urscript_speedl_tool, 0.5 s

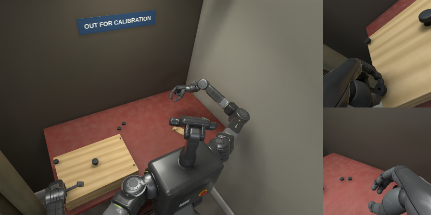R 164 933 1057, -51 76 -40, -69 -9 71, 22, tips 15 28 125, 24 66 125, 6 66 126, -10 41 66, -21 39 60. L -395 1063 439, 0 100 1, 57 1 -83, 5, tips 4 -32 124, 26 -60 125, 7 -45 69, -10 -42 62, -22 -41 55. Base. Camera 2026, 6 69 72, 100 -9 0

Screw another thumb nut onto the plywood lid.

speedl(in_tool([0.000, 0.000, 0.000, 0.00, 0.00, 0.00]), a=5) # right
rq_move(196) # right
set_thumb([0.000, 0.000, 0.000]) # right
set_index([0.000, 0.000, 0.000]) # right
set_middle([0.000, 0.000, 0.000]) # right
set_ring([0.000, 0.000, 0.000]) # right
set_little([0.000, 0.000, 0.000]) # right
speedl(in_tool([0.000, 0.000, 0.000, 0.00, 0.00, 0.00]), a=5) # left
rq_move(231) # left
set_thumb([-0.015, 0.037, 0.006]) # left
set_index([0.013, -0.032, 0.008]) # left
set_middle([0.000, 0.000, 0.000]) # left
set_ring([0.000, 0.000, 0.000]) # left
set_little([0.000, 0.000, 0.000]) # left
set_base([0.000, 0.000, 0.000])
